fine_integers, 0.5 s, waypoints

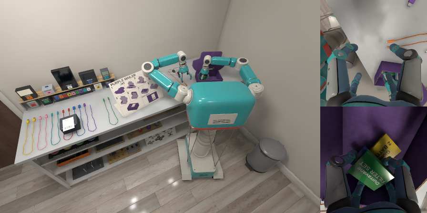R 500 -29 34, 1 0 -100, -85 52 -1, 85, tips 0 -54 123, 29 0 122, 0 44 123, -25 0 122. L 349 196 169, 3 -24 -97, 57 80 -18, 94, tips 0 54 123, 53 0 123, 0 -54 123, -54 0 123. Base. Camera -756 462 973, 68 -3 -73, -4 -100 0
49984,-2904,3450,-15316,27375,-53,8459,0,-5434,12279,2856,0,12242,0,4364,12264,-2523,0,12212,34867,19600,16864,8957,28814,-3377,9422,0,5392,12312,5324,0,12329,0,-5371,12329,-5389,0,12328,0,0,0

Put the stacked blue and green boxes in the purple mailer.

49991,-2844,3316,-15318,27373,-55,6987,50,-4835,12279,2055,250,11991,200,3414,12164,-2129,200,12117,34864,19610,16860,8954,28812,-3376,9453,0,5460,12317,5355,0,12327,0,-5356,12327,-5441,0,12279,-10,1,-2
